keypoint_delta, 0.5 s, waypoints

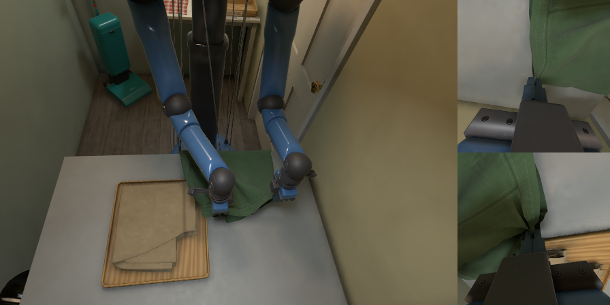R 49 883 352, -1 100 0, 13 0 -99, 5. L 263 825 383, 0 100 0, -12 0 99, 3. Base. Camera 937, 9 82 56, 99 -10 0

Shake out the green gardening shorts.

R544515501503500493501500503 L504504497501500494499500502 B500500500
